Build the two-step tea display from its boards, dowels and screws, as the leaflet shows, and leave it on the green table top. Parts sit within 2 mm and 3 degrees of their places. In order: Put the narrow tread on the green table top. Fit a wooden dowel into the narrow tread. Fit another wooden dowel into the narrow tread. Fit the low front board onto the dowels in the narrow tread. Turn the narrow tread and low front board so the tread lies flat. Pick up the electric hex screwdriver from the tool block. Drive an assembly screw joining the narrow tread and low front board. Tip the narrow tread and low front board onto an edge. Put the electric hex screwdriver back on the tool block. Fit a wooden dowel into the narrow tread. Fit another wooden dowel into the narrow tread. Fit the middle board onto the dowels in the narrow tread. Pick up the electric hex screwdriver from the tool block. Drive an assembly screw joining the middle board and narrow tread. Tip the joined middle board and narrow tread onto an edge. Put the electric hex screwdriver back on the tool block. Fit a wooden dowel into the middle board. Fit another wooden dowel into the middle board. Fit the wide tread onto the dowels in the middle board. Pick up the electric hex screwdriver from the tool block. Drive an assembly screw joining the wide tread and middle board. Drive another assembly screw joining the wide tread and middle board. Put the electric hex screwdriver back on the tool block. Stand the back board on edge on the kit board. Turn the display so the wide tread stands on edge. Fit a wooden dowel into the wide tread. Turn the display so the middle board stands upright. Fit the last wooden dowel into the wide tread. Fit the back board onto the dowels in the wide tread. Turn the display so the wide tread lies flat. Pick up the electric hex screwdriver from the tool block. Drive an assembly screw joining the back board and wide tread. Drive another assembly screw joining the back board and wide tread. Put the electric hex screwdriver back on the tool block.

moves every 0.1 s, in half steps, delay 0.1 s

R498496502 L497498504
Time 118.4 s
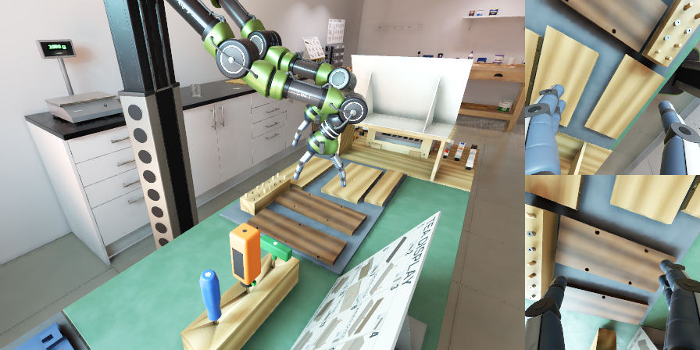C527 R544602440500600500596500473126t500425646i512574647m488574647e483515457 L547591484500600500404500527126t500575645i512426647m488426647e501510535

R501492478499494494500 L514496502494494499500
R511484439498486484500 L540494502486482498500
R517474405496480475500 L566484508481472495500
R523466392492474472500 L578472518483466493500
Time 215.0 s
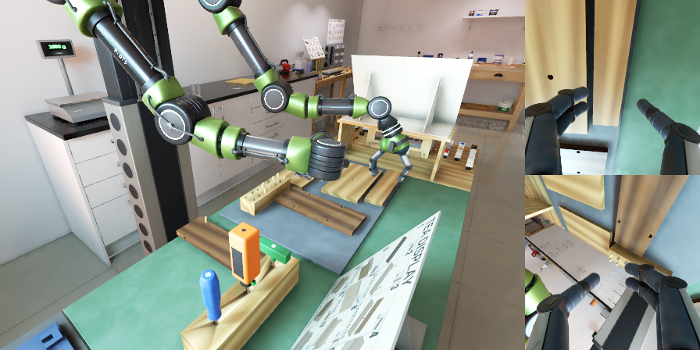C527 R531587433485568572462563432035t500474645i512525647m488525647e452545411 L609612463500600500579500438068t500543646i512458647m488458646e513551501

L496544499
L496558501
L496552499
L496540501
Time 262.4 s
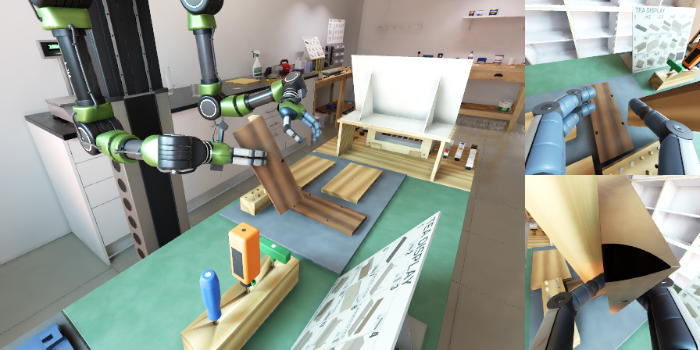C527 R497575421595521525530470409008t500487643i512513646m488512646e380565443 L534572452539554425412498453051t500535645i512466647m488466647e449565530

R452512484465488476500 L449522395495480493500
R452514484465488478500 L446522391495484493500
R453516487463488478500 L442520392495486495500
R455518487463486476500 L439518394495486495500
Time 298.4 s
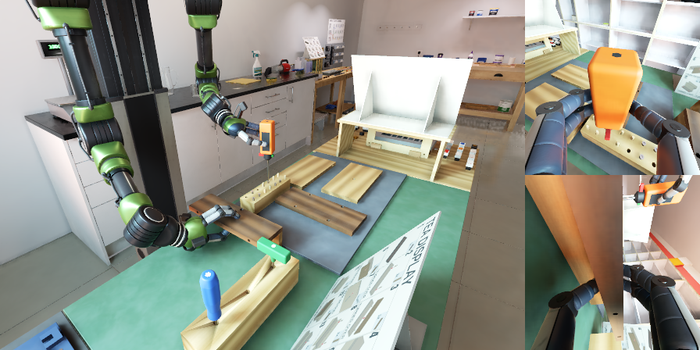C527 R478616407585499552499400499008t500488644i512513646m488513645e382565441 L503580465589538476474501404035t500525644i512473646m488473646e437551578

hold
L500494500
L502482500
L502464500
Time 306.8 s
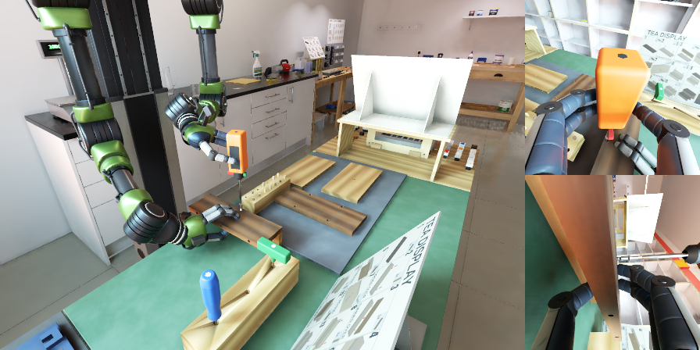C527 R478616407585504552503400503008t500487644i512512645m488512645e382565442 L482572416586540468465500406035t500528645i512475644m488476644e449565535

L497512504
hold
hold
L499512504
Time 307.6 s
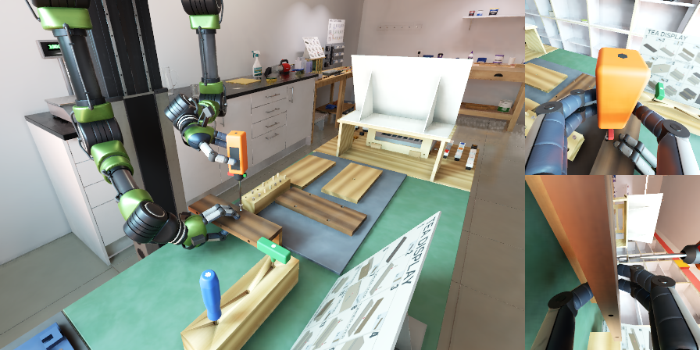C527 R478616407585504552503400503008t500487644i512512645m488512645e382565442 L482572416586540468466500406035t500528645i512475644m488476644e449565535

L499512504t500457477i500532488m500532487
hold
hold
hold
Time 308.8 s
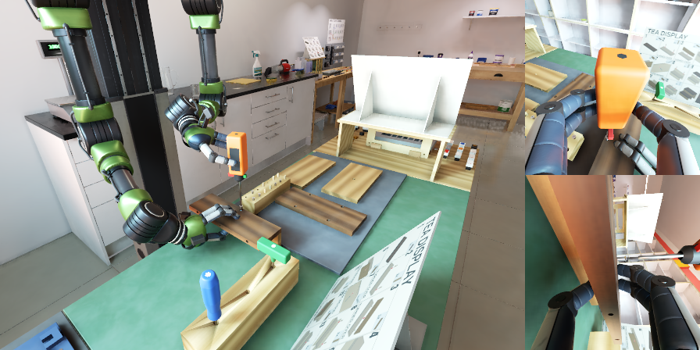C527 R478616407585504552503400503008t500487644i512512645m488512645e381565442 L482573416586541468465500406035t500527645i512475644m488476644e449565535

L499510506
L499510506500502502500
hold
L499512504
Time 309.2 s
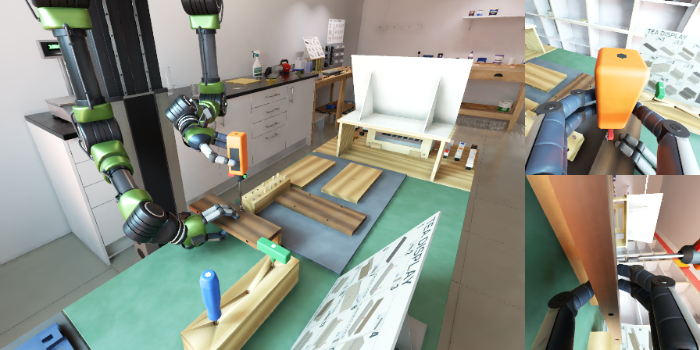C527 R478616407585504552503400503008t500487644i512512645m488512645e381565442 L482573416586540468465499406035t500527645i512475644m488475644e449565535

hold
L499514504
hold
hold
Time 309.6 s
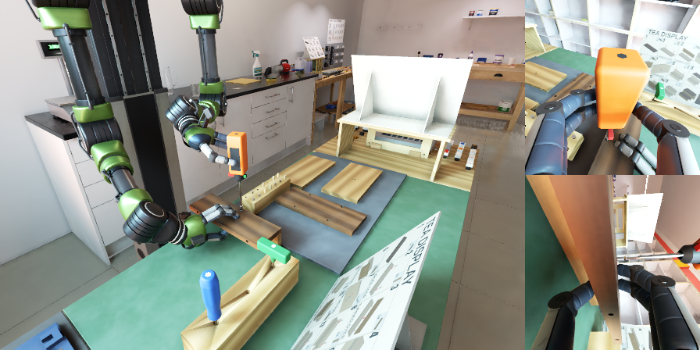C527 R478616407585504552503400503008t500487644i512512645m488512645e381565442 L482573416586540468466498406035t500527645i512475644m488475645e449565535

L499514504
L499516504
hold
hold
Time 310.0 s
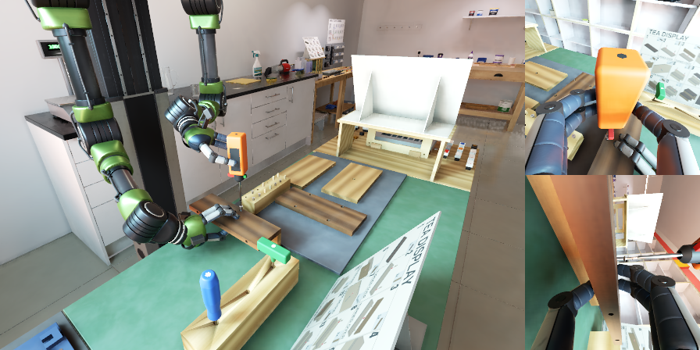C527 R478616407585504552503400503008t500487644i512512645m488512645e381565442 L482574416586540469466498406035t500527645i512475644m488476644e449565535

L499516504
Rt500536477m500467480
hold
L501518504
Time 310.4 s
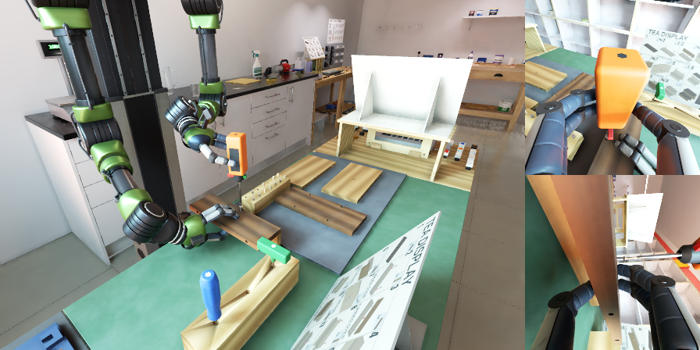C527 R478616407586504552503400503008t500487644i512512645m488512645e381565442 L482574416586540468466498406035t500527645i512475644m488475644e449565535

hold
hold
L501520504t500457474
hold
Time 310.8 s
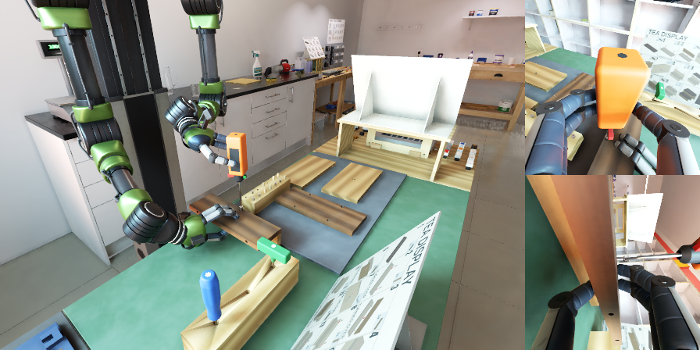C527 R478616407586504552503400503008t500487644i512512645m488512645e381565442 L482574416586540468466498406035t500527645i512475644m488475644e449565535

hold
L501522504
hold
hold
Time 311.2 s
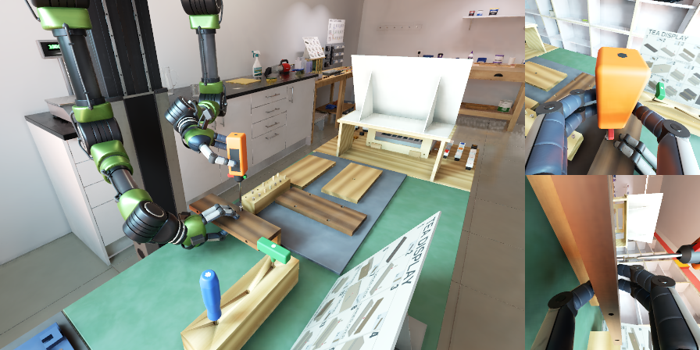C527 R478616407586504552503400503008t500487644i512512645m488512645e381565442 L482574416586540468466498406035t500527645i512475644m488476644e449565535

L499522504504506503500
hold
L501522504
hold
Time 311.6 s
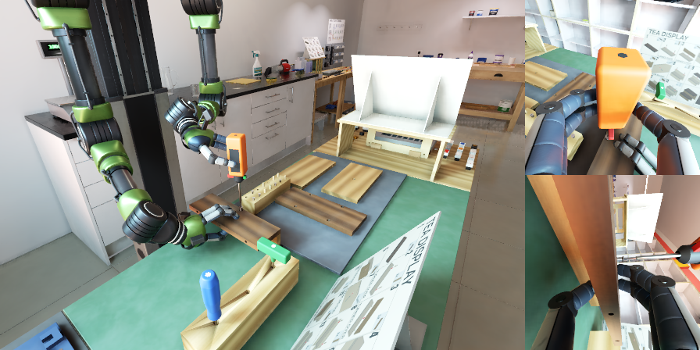C527 R478616407586504552503400503008t500487644i512512645m488512645e381565442 L482574416586540468466498406035t500527645i512475644m488476644e449565535

hold
hold
hold
hold
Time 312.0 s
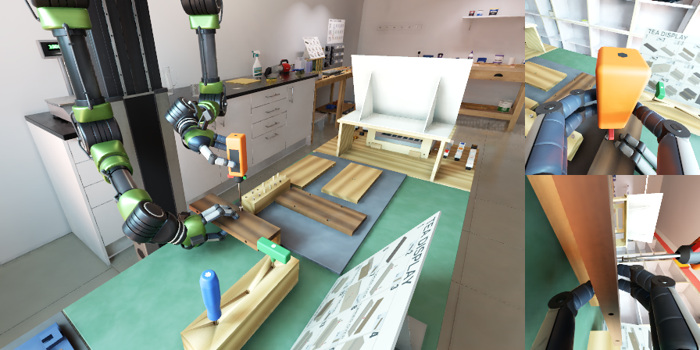C527 R478616407586504552503400503008t500487644i512512645m488512645e381565442 L482574416586540468466499406035t500527645i512475644m488476644e449565535

L501522504
hold
hold
hold
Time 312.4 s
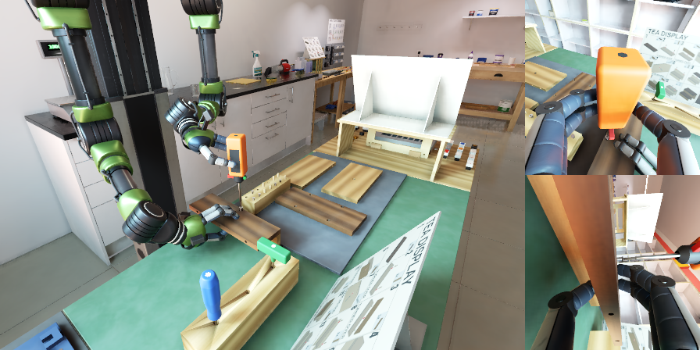C527 R478616407586504552503400503008t500487644i512512645m488512645e381565442 L482574416586540468466498406035t500527645i512475644m488476644e449565535

hold
hold
hold
hold
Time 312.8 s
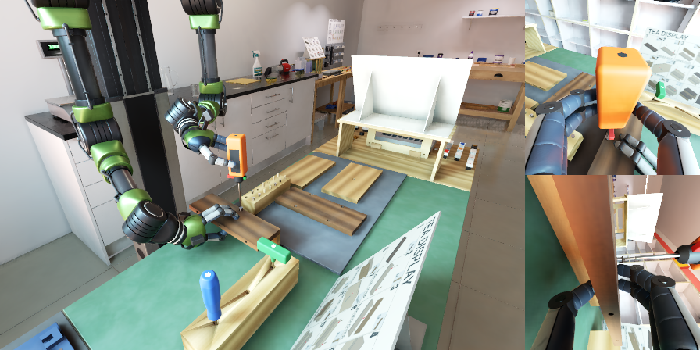C527 R478616407586504552503400503008t500487644i512512645m488512645e381565442 L482575416586540468466499406035t500527645i512475644m488476644e449565535

hold
hold
hold
L501516504
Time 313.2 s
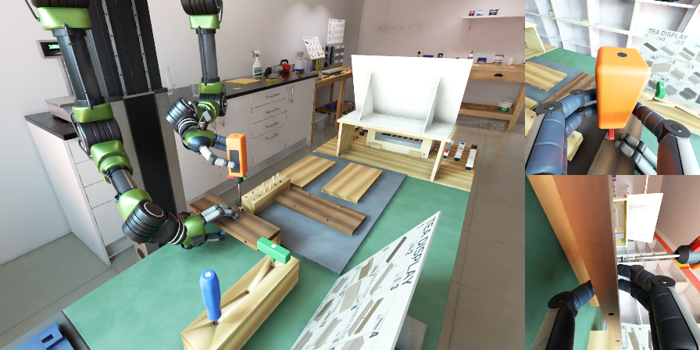C527 R478616407586504552503400503008t500487644i512512645m488512645e381565442 L482575416586540468466499406035t500527645i512475644m488476644e449565535

L501514506
L503512507501506504500
L503510507
hold
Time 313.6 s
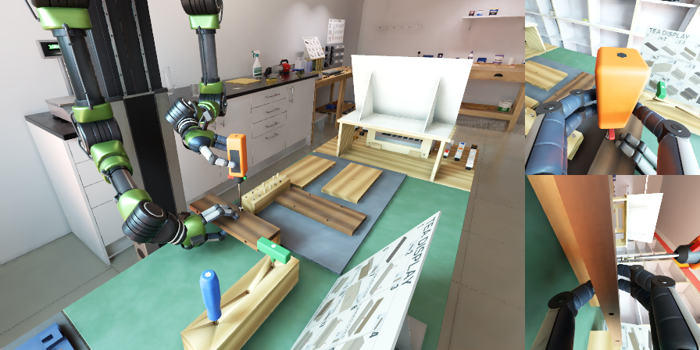C527 R478616407586504552503400503008t500487644i512513645m488512645e381565442 L482575416586540468466498406035t500527645i512475644m488476644e449565535

hold
hold
L500512502
hold
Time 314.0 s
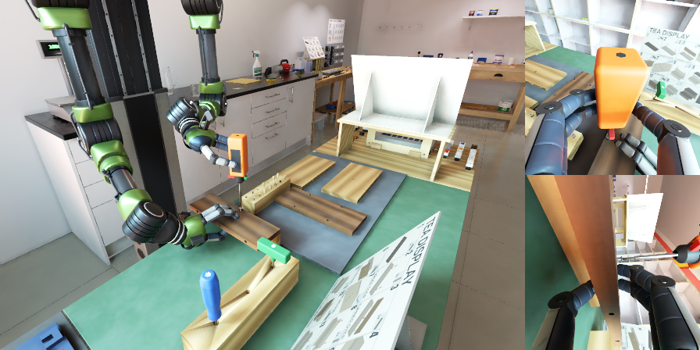C527 R478616407586504552503400503008t500487644i512513645m488512645e381565442 L482575417586541468466498406035t500527645i512475644m488476644e449565536

hold
L497514504
hold
L499514504
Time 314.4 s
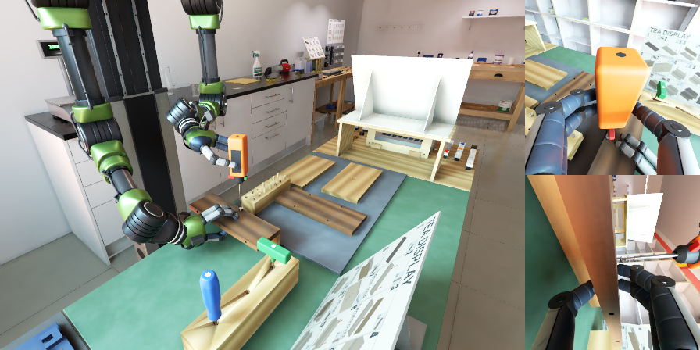C527 R478616407586504552503400503008t500487644i512513645m488512645e381565442 L482575416586541469466498406035t500527645i512475644m488476644e449565536

L499514504
hold
L499514504
hold
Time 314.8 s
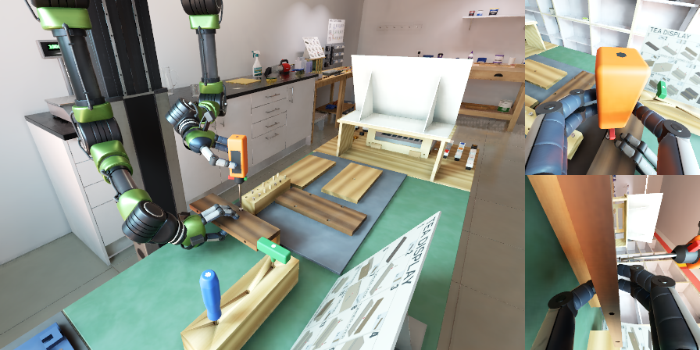C527 R478616407586504552503400503008t500487644i512513645m488512645e381565442 L482575416586541469467498406035t500528645i512475644m488476644e449565536

hold
L501514504
L499516504
L499516504
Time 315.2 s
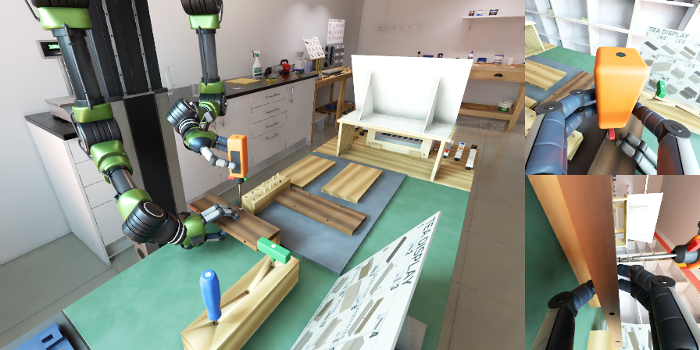C527 R478616407586504552503400503008t500487644i512513645m488512645e381565442 L482576416586540468466498406035t500527644i512475644m488476644e449565536

hold
hold
L501518504
Rt500536476m500468481 Lt500458476i500534487
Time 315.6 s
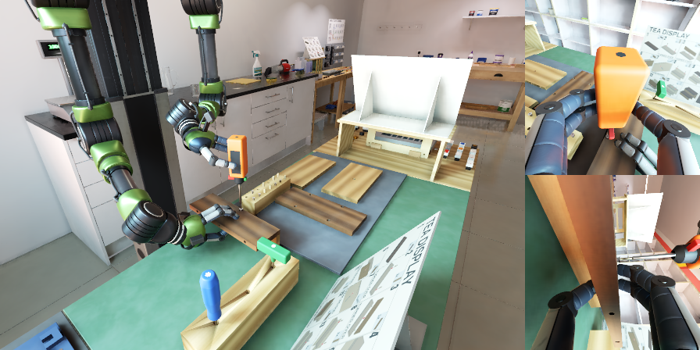C527 R478616407586504552503400503008t500487644i512513645m488512645e381565442 L482576416586540468466498406035t500527644i512475645m488475645e449565536

hold
hold
L500520502
hold
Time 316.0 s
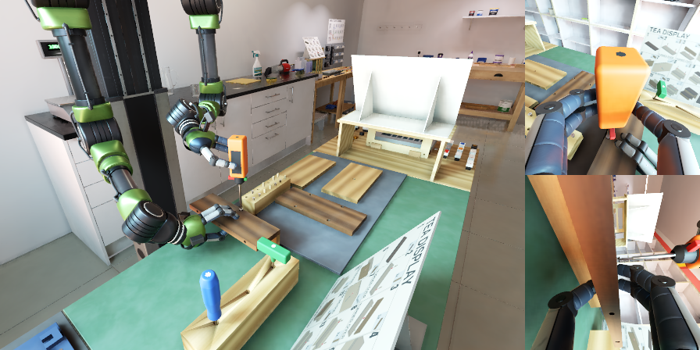C527 R478616407586504551503400503008t500487644i512513645m488512645e381565442 L482576417586540468466498406035t500527644i512475644m488476644e449565536

L499520504
hold
L501520504
L501520504
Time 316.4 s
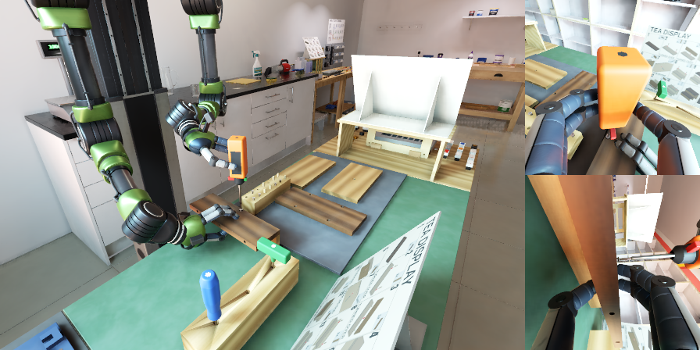C527 R478616407586504551503400503008t500487644i512513645m488512645e381565442 L482576416586540469467498406035t500528645i512475644m488477644e449565536

Lt500456475i500532489m500530489
hold
L499518504
hold
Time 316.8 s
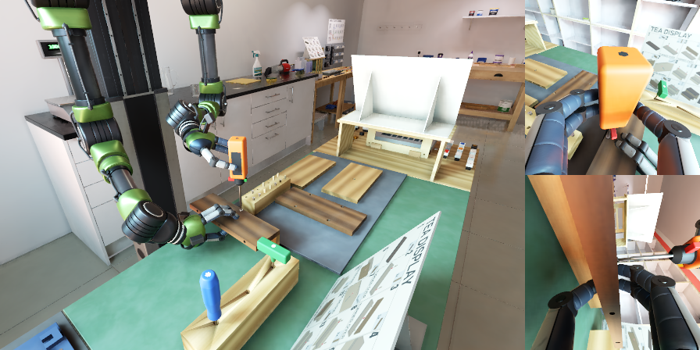C527 R478616407586504551503400503008t500487644i512513645m488512645e381565442 L482577417586540469467498406035t500529645i512476644m488477644e449565536

hold
hold
hold
hold
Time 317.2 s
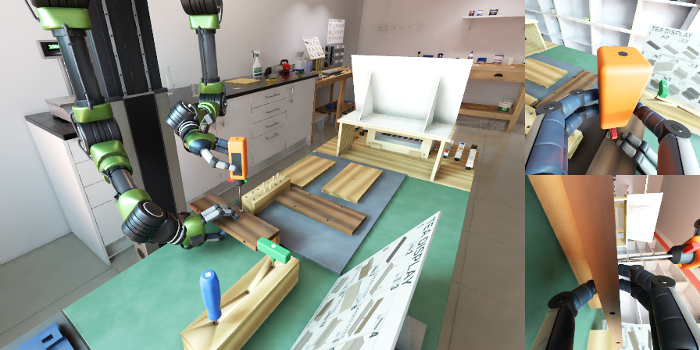C527 R478616407586504551503400503008t500488644i512513645m488512645e381565442 L482577417586540469467498405035t500529645i512476644m488477644e449565536

hold
hold
L498510502502494500500
L496506501500478500500
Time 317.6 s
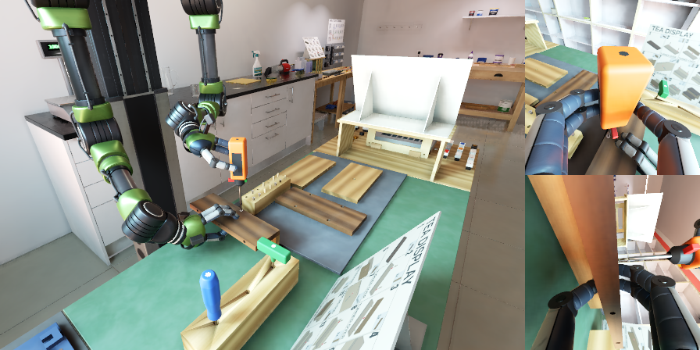C527 R478616407586504551503400503008t500488644i512513645m488512645e381565442 L482577416586540469467498405035t500530645i512476643m488478644e449565536

L496502499500476500500
L496498499500482502500
L500496500500492502500i500534486m500533486
hold
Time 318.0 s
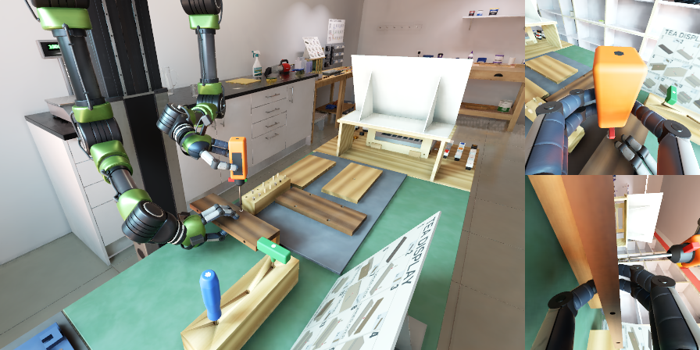C527 R478616407586504551503400503008t500488644i512513645m488512645e381565442 L482577417590540482482498402035t500527644i512474645m488475646e448565529

hold
L497498504t500459477i500536485m500535484
hold
hold
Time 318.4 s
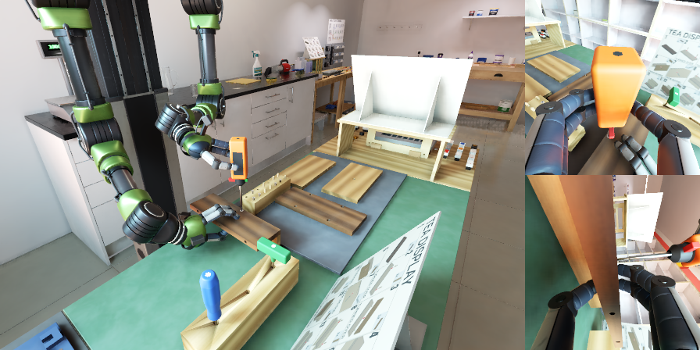C527 R478616407586504552503400503008t500487644i512513645m488512645e381565442 L482577417590541484483498401035t500526644i512473646m488475646e448565528

hold
hold
hold
hold
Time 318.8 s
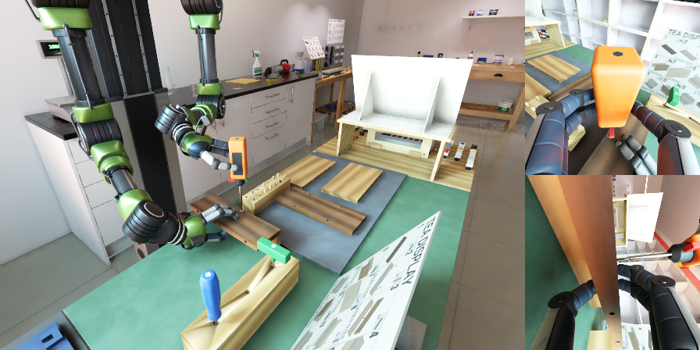C527 R478616407586504552503400503008t500487644i512513645m488512645e381565442 L482577417590540484483498401035t500526644i512473646m488475646e448565528

L500480502
L499462504
L503442509
L509438518
